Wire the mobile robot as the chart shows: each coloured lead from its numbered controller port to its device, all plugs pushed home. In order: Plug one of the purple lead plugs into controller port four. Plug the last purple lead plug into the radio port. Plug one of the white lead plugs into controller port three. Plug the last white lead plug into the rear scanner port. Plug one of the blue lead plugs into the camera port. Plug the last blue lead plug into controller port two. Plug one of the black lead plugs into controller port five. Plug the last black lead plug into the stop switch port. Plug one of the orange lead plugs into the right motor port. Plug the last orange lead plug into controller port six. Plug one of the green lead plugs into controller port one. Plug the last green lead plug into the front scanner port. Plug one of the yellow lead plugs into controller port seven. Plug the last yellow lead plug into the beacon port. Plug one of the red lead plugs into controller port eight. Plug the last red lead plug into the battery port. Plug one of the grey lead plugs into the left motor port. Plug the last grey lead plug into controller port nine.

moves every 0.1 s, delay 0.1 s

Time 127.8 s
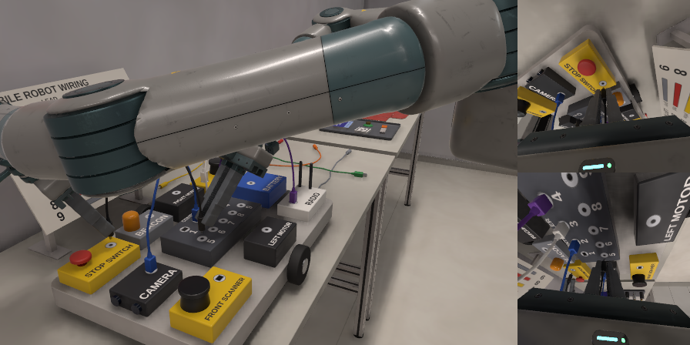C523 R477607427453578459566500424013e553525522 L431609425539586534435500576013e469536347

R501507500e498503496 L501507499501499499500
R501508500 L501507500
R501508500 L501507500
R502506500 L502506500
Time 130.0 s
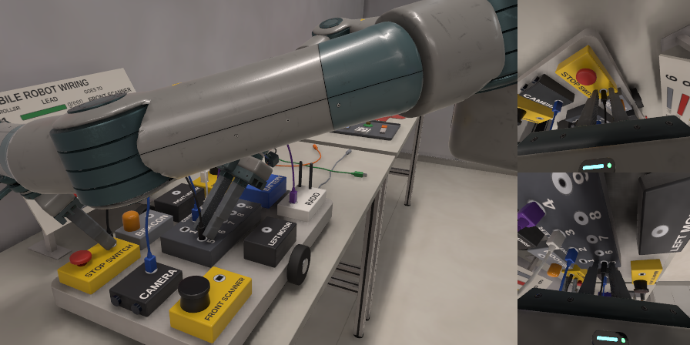C523 R476612428451577458565500424025e553530522 L430615424540585535434500575025e470539348

R504495502 L501494499
R505492504 L498491498e498494504
R508486507 L495483495
R512478509501500499500 L492475492
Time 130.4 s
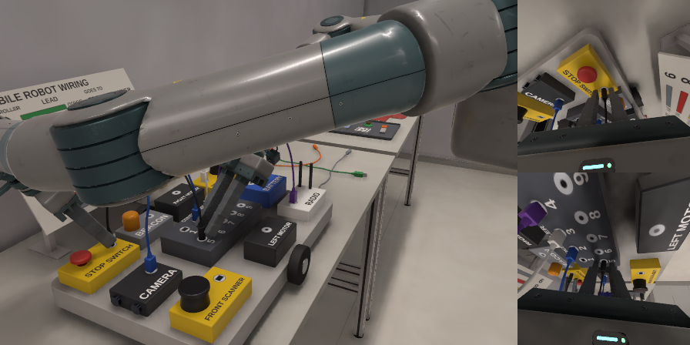C523 R477611428451577458565500424025e554529523 L430613424539585535434500575025e470538348

R515467511502500498500e503466510 L491464490498500502500
R517458511504500496500e501453507 L491455490497500504500
R515449510506500493500e498438498 L492445491494500507500e497485499
R513443509508500490500e497430490 L494439492492500510500e498469493
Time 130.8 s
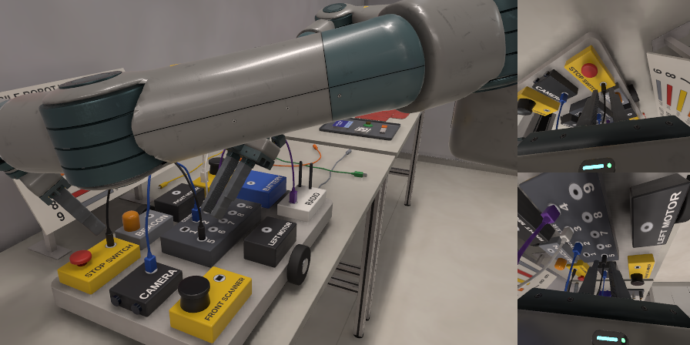C523 R481602431453578460565501424025e555520527 L427603421538586534434500575025e469533346

R510438508510500488500 L495435494490500512500e496463497
R510436506511500487500 L495433494489500513500e497459498
R510439505511499487500 L496436494489500512500e497466503
R509445505510499488500e499470485 L497443495490500511500e497471507
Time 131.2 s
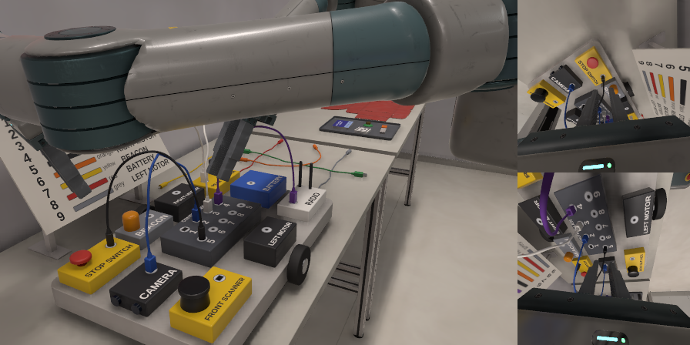C523 R484582434462587469565501424025e555496523 L424583419526593525434499575025e469522343

R507459503507499491500e499474484 L498457497492500508500
R505472503505500494500 L499470499495500505500
R503484502 L500484499497500503500
hold
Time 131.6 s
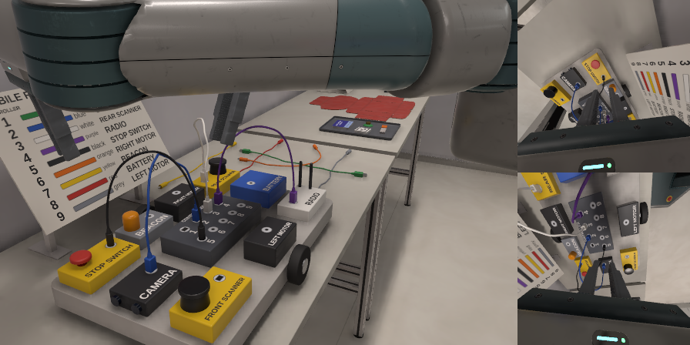C523 R486566436473594478566501425025e555483517 L423566417516598515434499575025e468513344

hold
hold
R502499500500500500500
hold
B501497499
